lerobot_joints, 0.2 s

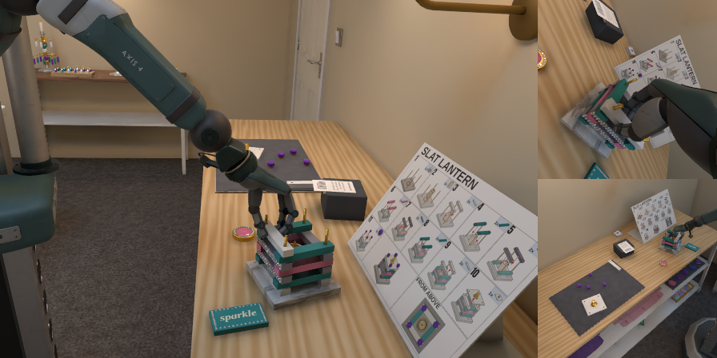R joints -73 35 101 4 -22, 236 595 124, 25 2 -97, -2 100 1, 18, tips 16 29 124, 21 62 125, 4 62 125. Torso joints 615. Base. Camera 899 277 545, -84 38 -39, 40 92 5
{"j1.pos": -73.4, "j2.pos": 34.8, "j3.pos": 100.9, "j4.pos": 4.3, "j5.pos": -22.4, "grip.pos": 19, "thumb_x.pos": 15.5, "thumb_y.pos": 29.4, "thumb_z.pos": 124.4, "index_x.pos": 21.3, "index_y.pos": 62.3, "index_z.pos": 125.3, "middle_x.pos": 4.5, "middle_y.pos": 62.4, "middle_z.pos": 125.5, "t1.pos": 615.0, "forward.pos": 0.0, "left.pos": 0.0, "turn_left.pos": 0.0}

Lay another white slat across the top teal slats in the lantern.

{"j1.pos": -73.4, "j2.pos": 34.8, "j3.pos": 100.9, "j4.pos": 4.2, "j5.pos": -22.5, "grip.pos": 25, "thumb_x.pos": 15.6, "thumb_y.pos": 25.3, "thumb_z.pos": 124.4, "index_x.pos": 21.3, "index_y.pos": 66.4, "index_z.pos": 125.3, "middle_x.pos": 4.4, "middle_y.pos": 66.4, "middle_z.pos": 125.5, "t1.pos": 615.1, "forward.pos": -0.1, "left.pos": 0.0, "turn_left.pos": 0.0}
